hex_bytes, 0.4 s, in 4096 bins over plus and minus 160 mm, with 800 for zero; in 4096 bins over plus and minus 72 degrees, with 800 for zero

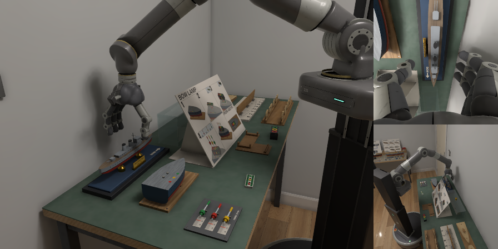R -213 381 978, -5 100 2, -90 -5 44, 104, tips 0 -64 176, 30 63 178, 0 63 178, -30 63 178. Base. Camera 1334, -1 35 94, 100 2 0

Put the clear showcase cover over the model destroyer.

3227E56E880A7FF7FF33B8007EB80C800800800800800800800800800800800800
